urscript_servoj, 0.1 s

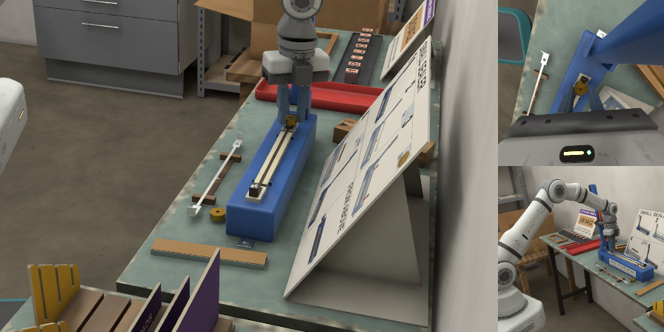R joints 7 46 75 0 60 -108, 705 -78 90, -1 1 -100, 98 19 -1, 25. Torso joints 443. Base. Camera 506 -1198 592, 10 88 -47, 100 -9 4
servoj([0.1230, 0.7955, 1.3003, 0.0078, 1.0542, -1.8899])
rq_move(196)
set_torso([0.443])
set_base([0.000, 0.000, 0.0000])

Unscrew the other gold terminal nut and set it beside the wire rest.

servoj([0.1208, 0.7935, 1.2997, 0.0043, 1.0501, -2.2262])
rq_move(228)
set_base([0.000, 0.000, 0.0001])
